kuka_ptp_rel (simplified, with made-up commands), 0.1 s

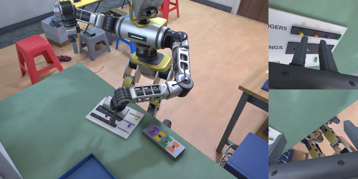R joints 124 66 -89 118 -62 111 -80, 326 -271 257, 0 0 -100, -68 -74 0, 110. L joints 78 28 -70 72 -85 86 48, 534 86 82, -5 -42 -91, 10 -91 41, 22. Torso joints 303. Base. Camera 1056 518 879, -64 -36 -68, -49 87 -1

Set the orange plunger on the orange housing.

R: PTP_REL {A1 -0.04, A2 0.03, A3 -0.03, A4 0.03, A5 -0.05, A6 -0.04, A7 -0.02}
L: PTP_REL {A1 1.98, A2 -2.29, A3 -1.95, A4 -0.49, A5 -1.25, A6 1.75, A7 0.86}
